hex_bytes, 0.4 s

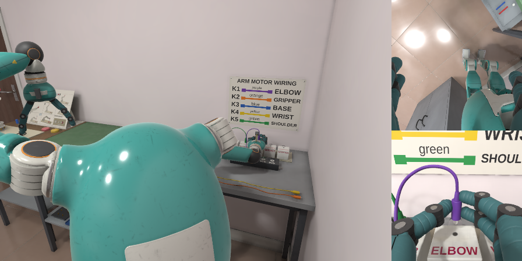R 353 529 1235, 35 -1 94, 93 -6 -35, 6, tips 0 -13 145, 12 10 146, -12 11 146. L -510 273 763, 0 100 1, 91 0 42, 126, tips 0 75 145, 12 -74 147, -12 -74 147. Base. Camera 1453, 0 36 93, 100 1 0

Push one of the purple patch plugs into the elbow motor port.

7DC7F97F581E8087CAFFF800800800800800800800800800800800800800800800000800800800800800800800800800800800800
